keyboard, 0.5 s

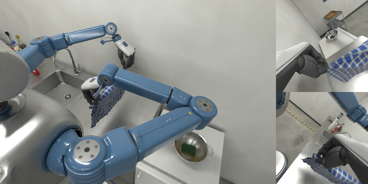R -238 712 600, 0 100 2, -90 -1 44, 0, tips 26 57 177, 36 77 179, 8 66 176, -15 60 80, -31 60 72. L -64 701 945, 0 100 -1, -90 1 44, 0, tips 22 -51 178, 36 -69 178, 12 -71 179, -14 -61 79, -31 -59 72. Camera 1149, 2 72 69, 100 -3 0

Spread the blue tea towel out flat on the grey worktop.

R> d93 f5 s46 L> d92 f6 s46
